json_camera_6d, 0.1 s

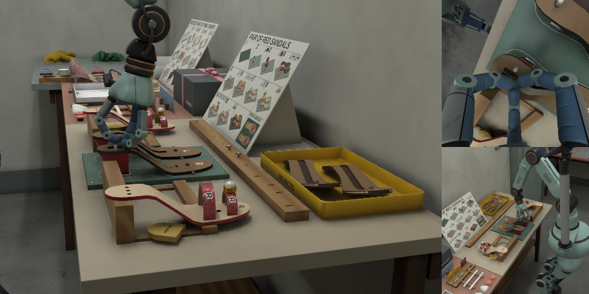R -205 -4 1144, -27 95 18, 92 19 35, 10, tips 0 -12 131, 13 5 132, -13 5 132. Base. Camera 377, 1 -96 -27
{"arm": {"position": [-0.205, -0.004, 1.144], "rotation": [-0.294, -0.256, 0.921, 0.918, 0.193, 0.346], "gripper": 0.010, "thumb": [0.000, -0.012, 0.131], "index": [0.013, 0.005, 0.132], "middle": [-0.013, 0.005, 0.132]}, "base": [0.000, 0.000, 0.000]}

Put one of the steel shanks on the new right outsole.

{"arm": {"position": [-0.202, -0.003, 1.146], "rotation": [-0.277, -0.260, 0.925, 0.923, 0.196, 0.331], "gripper": 0.000, "thumb": [0.000, -0.012, 0.131], "index": [0.007, 0.005, 0.129], "middle": [-0.008, 0.004, 0.129]}, "base": [0.000, 0.000, 0.000]}
